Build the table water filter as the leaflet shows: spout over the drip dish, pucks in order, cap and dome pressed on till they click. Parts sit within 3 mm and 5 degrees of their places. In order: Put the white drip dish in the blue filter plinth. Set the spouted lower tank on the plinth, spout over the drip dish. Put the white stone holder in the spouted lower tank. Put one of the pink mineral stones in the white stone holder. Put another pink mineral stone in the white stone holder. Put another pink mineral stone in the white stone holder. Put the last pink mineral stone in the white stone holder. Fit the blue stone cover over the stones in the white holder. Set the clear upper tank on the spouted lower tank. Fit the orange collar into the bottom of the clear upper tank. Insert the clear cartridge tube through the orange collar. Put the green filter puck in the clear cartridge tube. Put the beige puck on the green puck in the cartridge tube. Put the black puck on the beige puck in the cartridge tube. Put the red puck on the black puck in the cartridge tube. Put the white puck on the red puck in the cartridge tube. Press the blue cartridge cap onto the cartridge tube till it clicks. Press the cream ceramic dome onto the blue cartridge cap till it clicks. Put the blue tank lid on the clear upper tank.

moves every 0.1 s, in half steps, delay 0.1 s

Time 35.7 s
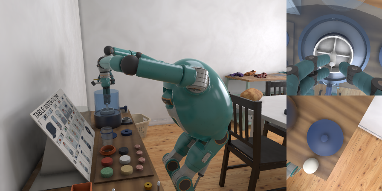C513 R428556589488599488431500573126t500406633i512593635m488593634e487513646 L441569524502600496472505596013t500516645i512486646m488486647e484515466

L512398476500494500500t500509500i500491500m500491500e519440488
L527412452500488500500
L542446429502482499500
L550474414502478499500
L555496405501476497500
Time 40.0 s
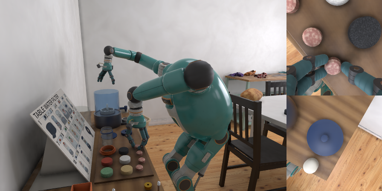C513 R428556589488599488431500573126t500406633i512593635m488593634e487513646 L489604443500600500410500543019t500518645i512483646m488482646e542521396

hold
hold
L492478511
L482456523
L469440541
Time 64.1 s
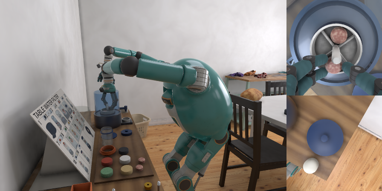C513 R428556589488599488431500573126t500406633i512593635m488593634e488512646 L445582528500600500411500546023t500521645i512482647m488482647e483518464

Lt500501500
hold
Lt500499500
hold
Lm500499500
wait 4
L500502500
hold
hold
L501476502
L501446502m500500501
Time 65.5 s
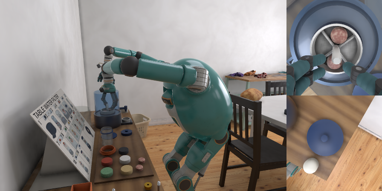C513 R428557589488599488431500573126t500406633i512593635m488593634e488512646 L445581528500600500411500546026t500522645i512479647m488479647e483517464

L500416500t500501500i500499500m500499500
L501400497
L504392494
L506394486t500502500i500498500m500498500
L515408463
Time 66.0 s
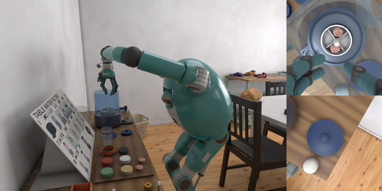C513 R428556589488599488431500573126t500406633i512593635m488593634e488512646 L446555526500600500411500546028t500523645i512478647m488478647e487505464

L526430442500502500500m500499500
L536472421
L541510409500504500500e531496403
L542534407499504498500
L541540409501504497500
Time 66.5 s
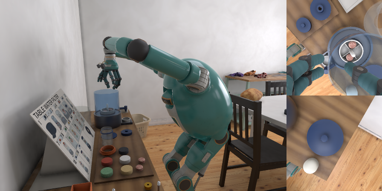C513 R428557589488599488431500572126t500406633i512593635m488593634e487512646 L455550505499600500413499549031t500524645i512477647m488477647e495501443

L541546409501504497500
L541548409499504498500
L539550410499504498500
L540550412500504500500
L540550412500504500500
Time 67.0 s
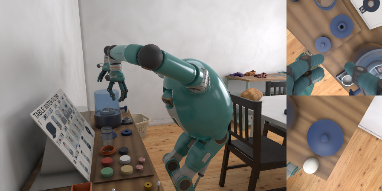C513 R428556589488599488431500573126t500406633i512593635m488593634e488512646 L466563481499600500414499552031t500524645i512477647m488477647e508509419

L540550412499504498500e569518433
L540550412499504498500
L540548412500504500500
L542550411500504500500
L540550412500504500500
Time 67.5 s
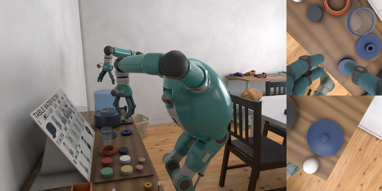C513 R428557589488599488431500573126t500406633i512593635m488593634e488512646 L476576457499600500416499555031t500524645i512477647m488477647e528515402

L540550412499504498500
L540550412499504498500
L540550412500504500500
L540550412500504500500
L542550411500504500500
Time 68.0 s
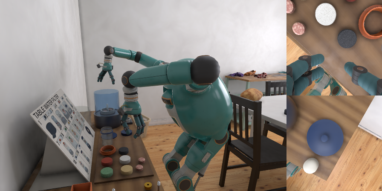C513 R428556589488599488431500573126t500406633i512593635m488593634e488512646 L487590433500600501419500558031t500524645i512477647m488477647e550518395

L539548415498504501500
L532540427498504501500
L525530444
L514516470
L504504491
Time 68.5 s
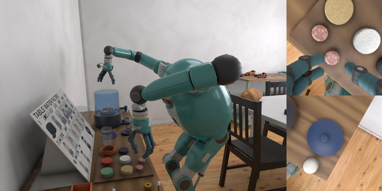C513 R428556589488599488431500573126t500406633i512593635m488593634e488512646 L495599416500600500420500560031t500524645i512477647m488477647e562517394

hold
hold
L496502500t500498499i500502499m500502499
L494508501t500494499i500505499m500505499
L496522502t500498500i500502500m500501500
L500534500t500496499i500503499m500503499
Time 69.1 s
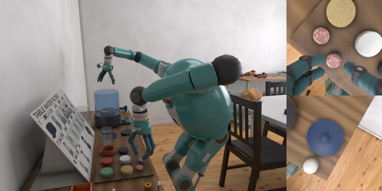C513 R428556589488599488431500573126t500406633i512593635m488593634e488512646 L494600416500600500420500560025t500521645i512479646m488479646e561518394

L500524500t500502501i500499501m500499501
L500508500
hold
Lt500496500i500504500m500504500
Lt500495500i500506500m500506500
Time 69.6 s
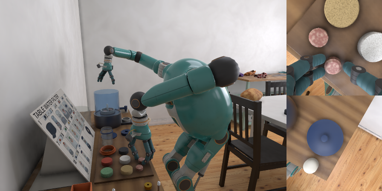C513 R428556589488599488431500573126t500406633i512593635m488593634e488512646 L494604416500600500420500560025t500521646i512479647m488479647e560518394

Lt500495500i500506500
Lt500499499i500501499m500501499
Lt500495498i500503498m500503498
Lt500492497i500505498m500506498
Lt500491497i500506498m500507498
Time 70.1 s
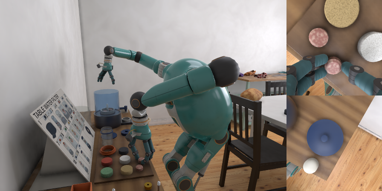C513 R428556589488599488431500573126t500406633i512593635m488593634e488512646 L494604416500600500420500560020t500519645i512483646m488482646e560518394

Li500506498
Lm500507498
hold
Li500506498
L499496503499502498500
L493480513499506498500
L485460528500510500500
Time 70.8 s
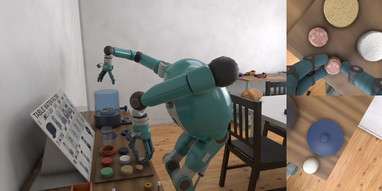C513 R428556589488599488431500573126t500406633i512593635m488593634e488512646 L493603417500600500421501562019t500518645i512483646m488482646e559518394

L472446550500518500500
L461440569500526500500e449496506
L456442581502530499500e437496508
L455444584502532499500e429492514
L457448583500532500500
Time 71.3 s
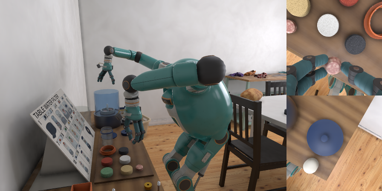C513 R428557589488599488431500573126t500406633i512593635m488593634e487512646 L484588435500600500438500578019t500518645i512483646m488482646e546517396

L455448584500532500500
L456448585502532499500
L454448586502530499500
L455448584500530500500
L456448585500532500500
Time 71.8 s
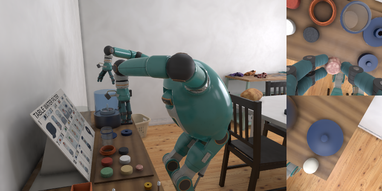C513 R428556589488599488431500573126t500406633i512593635m488593634e487513646 L472574458501600500463500593019t500518645i512483646m488482646e524515405

L456450585500532500500e424478557
L455450584500532500500
L455448584500532500500
L456450585502532499500
L454450586503532501500
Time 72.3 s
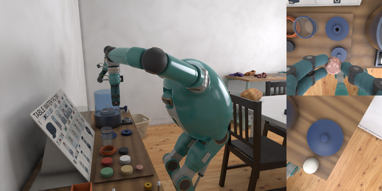C513 R428557589488599488431500573126t500406633i512593635m488593634e487513646 L461560481501600500493501600019t500518645i512483646m488482646e504510422

L454452586501532502500
L454456586501532502500e452480585
L453462589500532500500e456478594
L453470592500532500500
L453480592501532502500
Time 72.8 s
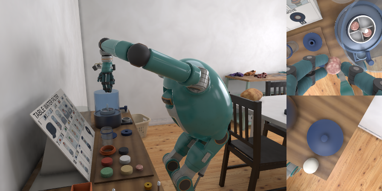C513 R428556589488599488431500573126t500406633i512593635m488593634e488512646 L448548505502600500523500597019t500518645i512483646m488482646e491505447

L452502590501530502500
L456528585499528503500
L467562566499522503500
L477588543501516502500
L486602521
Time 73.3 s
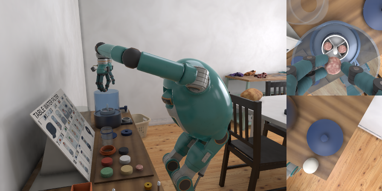C513 R428557589488599488431500573126t500406633i512593635m488593634e487512646 L438559525501600499545500589019t500518645i512483646m488482646e484512468

L494604510501504502500
L499588503
L501566502
L502536499
hold
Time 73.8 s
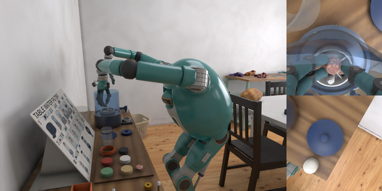C513 R428556589488599488431500573126t500406633i512593635m488593634e488512646 L438580526501600500546500589019t500518645i512483646m488482646e482522467

hold
hold
L497502499
L496506500
L498508501
L500510500
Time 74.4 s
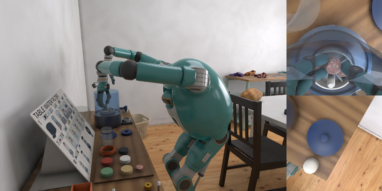C513 R428556589488599488431500573126t500406633i512593635m488593634e488512646 L437580526500600500546500589019t500518645i512483646m488482646e482523467

L500510500
L500510500t500493498i500504499m500505498
Lt500498500i500501500m500502500
L500502500t500501500i500499500m500499500
Lt500502500i500498500m500498500
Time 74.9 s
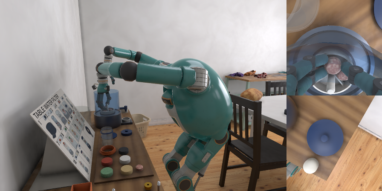C513 R428556589488599488431500573126t500406633i512593635m488593634e488512646 L437582526500600500546500589020t500519646i512482647m488482647e482524467

Lt500503500i500497500m500497500
hold
Lt500502500
hold
hold
hold
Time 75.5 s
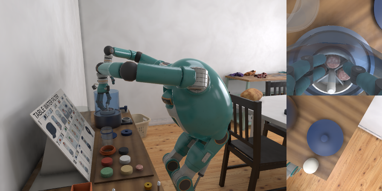C513 R428556589488599488431500573126t500406633i512593635m488593634e488512646 L437582526500600500546500589026t500522646i512479647m488479647e482524466

L500474500
L498446501t500501500
L498416501i500499500
L502400499t500502500i500498500m500498500
L504392494500498500500i500498500
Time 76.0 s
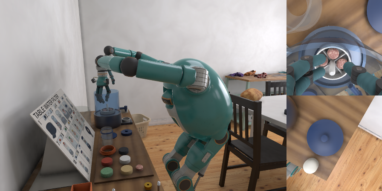C513 R428556589488599488431500573126t500406633i512593635m488593634e488512646 L437566526500600500546500589028t500523646i512479647m488478647e483516468

L506396486500496500500i500498500
L516408465500494500500
L525430443499490498500e522456451
L534470422499486498500
L541506409500484500500
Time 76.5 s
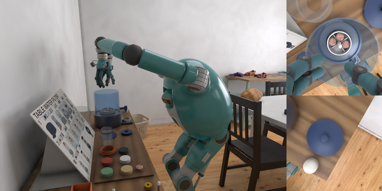C513 R428557589488599488431500573126t500406633i512593635m488593634e487512646 L442546515500600500539500592031t500524646i512477647m488477647e488504458

L544530406500484500500
L544538406499482498500
L541542409501482497500
L541544409501484497500
L541544409499484498500
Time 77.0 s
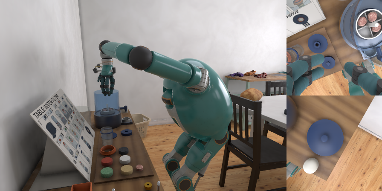C513 R428556589488599488431500573126t500406633i512593635m488593634e488512646 L454556489500600500524500597031t500524646i512477647m488477647e498510430

L542544411499484498500e558514421
L542544411500482500500
L542546411500482500500
L541546409499484498500
L541544409499484498500
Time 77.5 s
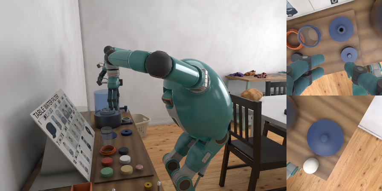C513 R428556589488599488431500573126t500406633i512593635m488593634e488513646 L465568465500600500509500600031t500524646i512477647m488477647e515515410

L541544409500484500500
L542544411500484500500
L542546411500482500500
L541546409500482500500e582504467
Re498504501 L541546409499484498500e579498475
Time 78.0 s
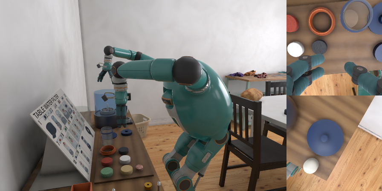C513 R428556589488599488431500573126t500406633i512593635m488593634e488512646 L476580441500600500493500600031t500524646i512477647m488477647e537518398

L542544411499484498500
L542546411498484501500
L543544408498482501500
L542544411500482500500
L540544412500484500500
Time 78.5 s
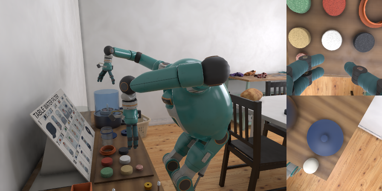C513 R428556589488599488431500573126t500406633i512593635m488593634e487513646 L487593416500600500477500597031t500524646i512477647m488477647e556518394

L534536426498488501500
L525528444498490501500
L514514470
L504504491
hold
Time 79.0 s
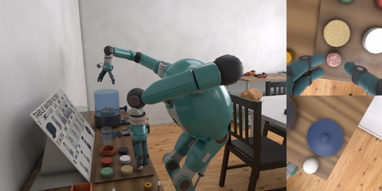C513 R428556589488599488431500573126t500406633i512593635m488593634e487513646 L492599404500600500470500595031t500524646i512477647m488477647e563517394

hold
L500500500
Lt500499500i500501500m500501500
L498504501t500496499i500503499m500504499
L497508504t500499500i500501500m500501500
L499514503
L500520500
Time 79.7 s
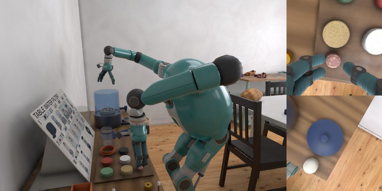C513 R428556589488599488431500573126t500406633i512593635m488593634e487513646 L492600405500600500470500595027t500523645i512478646m488478647e562518394

L500524500
L500522500
L500514500
hold
hold
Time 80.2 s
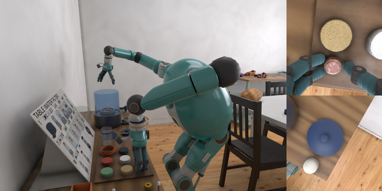C513 R428556589488599488431500573126t500406633i512593635m488593634e487513646 L492605404500600500470500595028t500523646i512478647m488478647e560519394

Lt500496500i500504500m500505500
Lt500495500i500505500
Lt500495500i500505500m500506500
Lt500499500i500505500m500501500
Lt500497499i500501499m500503499
Lt500494498i500503499m500505498
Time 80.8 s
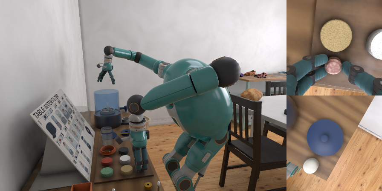C513 R428556589488599488431500573126t500406633i512593635m488593634e487513646 L492605404500600500470500595021t500520646i512482647m488481647e560519394

Lt500492497i500504498m500507498
Lt500494498i500503499m500505498
Lt500493498i500504499m500506498
hold
hold
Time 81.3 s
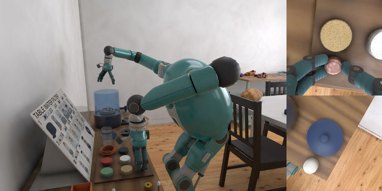C513 R428556589488599488431500573126t500406633i512593635m488593634e487513646 L492605405500600500470500595019t500519645i512482646m488482647e560519394

L495478512500502500500
L488456529500504500500
L478444554500510500500
L469444576502516499500
L464446588502518499500
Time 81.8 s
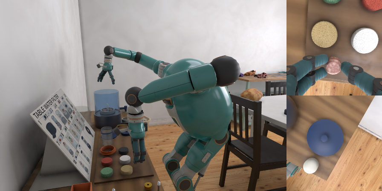C513 R428556589488599488431500573126t500406633i512593635m488593634e487513646 L489595413500600500475500597019t500518646i512482646m488482647e557518394

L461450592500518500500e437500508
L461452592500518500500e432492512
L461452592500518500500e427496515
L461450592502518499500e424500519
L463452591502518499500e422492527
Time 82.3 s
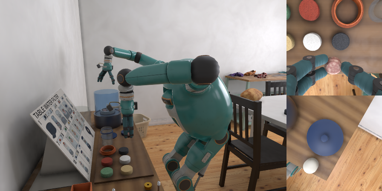C513 R428556589488599488431500573126t500406633i512593635m488593634e487513646 L479582437500600500492500600019t500518646i512482646m488482647e539517397

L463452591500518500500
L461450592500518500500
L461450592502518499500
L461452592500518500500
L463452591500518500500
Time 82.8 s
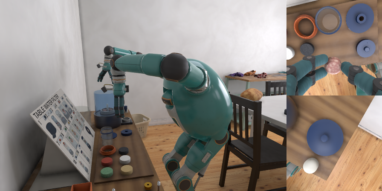C513 R428556589488599488431500573126t500406633i512593635m488593634e487513646 L469568462500600500509500600019t500518646i512482646m488482647e517514409

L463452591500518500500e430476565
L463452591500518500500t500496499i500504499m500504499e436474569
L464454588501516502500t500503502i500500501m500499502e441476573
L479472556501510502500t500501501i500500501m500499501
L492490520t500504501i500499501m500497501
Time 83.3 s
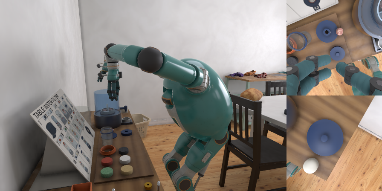C513 R428556589488599488431500573126t500406633i512593635m488593634e487513646 L460556486500600500524500597009t500513644i512487646m488487646e502509426

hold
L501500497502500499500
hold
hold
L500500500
